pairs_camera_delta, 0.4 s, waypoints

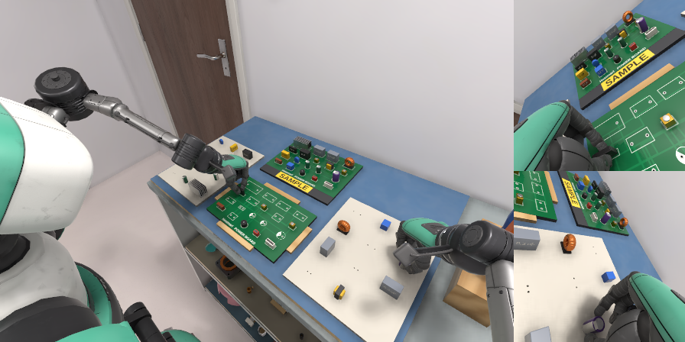R 306 180 525, 10 76 64, -2 -64 76, 12, tips 15 28 124, 16 66 125, 7 43 74, -10 40 66, -21 39 60. L -49 49 737, 11 74 66, -65 56 -52, 0, tips 15 -38 124, 17 -55 125, 7 -45 62, -10 -43 56, -22 -41 51. Base. Camera 551, -10 -76 -64

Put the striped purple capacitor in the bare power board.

R: position x=+0 y=+0 z=+0 grip=-7 thumb thumb_x=+0 thumb_y=+5 thumb_z=+0 index index_x=+0 index_y=-5 index_z=+0 middle middle_x=+0 middle_y=+0 middle_z=+0 ring ring_x=+0 ring_y=+0 ring_z=+0 little little_x=+0 little_y=+0 little_z=+0 | L: position x=+0 y=-2 z=-2 grip=+2 thumb thumb_x=+0 thumb_y=+3 thumb_z=+0 index index_x=-1 index_y=-3 index_z=+0 middle middle_x=+0 middle_y=+0 middle_z=+0 ring ring_x=+0 ring_y=+0 ring_z=-1 little little_x=+0 little_y=+0 little_z=+0 | base forward=+0 left=+0 turn_left=+0.0
